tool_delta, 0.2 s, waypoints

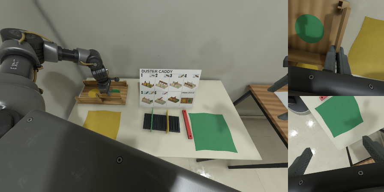R 465 312 195, 0 100 0, 35 0 94, 110. L -253 622 457, 0 100 0, -3 0 -100, 5. Head 20 55. Camera 752, 0 82 58, 100 0 0

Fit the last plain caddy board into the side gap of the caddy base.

R500500500 L500501510500500500495
